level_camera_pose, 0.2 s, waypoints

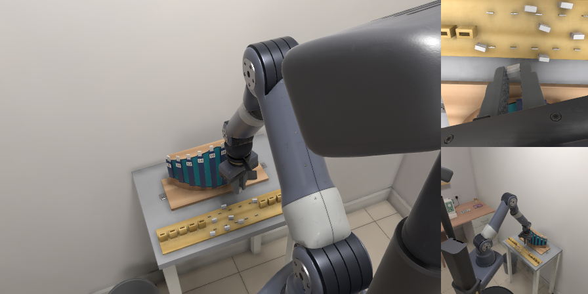R 18 880 756, 0 100 0, -77 0 -63, 16. Base. Camera 976, -3 68 73, 100 4 0
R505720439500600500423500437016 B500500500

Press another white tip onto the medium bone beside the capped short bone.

R506709446500600500426500433000
